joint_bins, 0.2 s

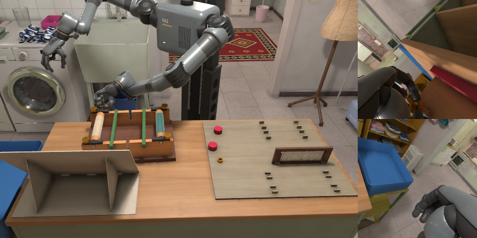R joints 61 103 -69 124 62 -56 69, 563 -379 221, 0 0 -100, 95 -30 0, 37, tips 17 20 123, 26 74 125, 6 74 124, -13 40 66. L joints 68 4 -105 79 -9 -95 20, 553 -105 93, 76 65 0, -63 74 26, 8, tips 17 -29 108, 25 -61 109, 6 -45 64, -14 -43 56. Torso joints 705. Base. Camera 1204 821 839, -64 -48 -60, -60 80 1

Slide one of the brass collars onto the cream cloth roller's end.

128 128 128 128 128 128 128 101 128 128 128 128 128 128 128 128 128 128 128 128 128 129 128 128 128 129 128 0 128 128 128 128 128 128 128 128 128 128 128 128 128 128 128 128
